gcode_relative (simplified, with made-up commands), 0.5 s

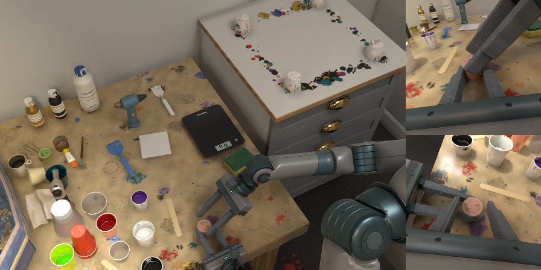R 441 406 48, 0 71 -71, 100 0 0, 60. L 433 411 16, 96 0 -28, 0 -100 0, 36. Camera -186 712 1391, 56 -27 -79, -45 -89 -1

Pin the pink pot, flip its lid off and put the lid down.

T1 G91 G1 X-0.2 Y2.0 Z-2.8
T2 G91 G1 X0.1 Y0.1 Z-0.8 A0.0 B0.0 C0.0 S26.3
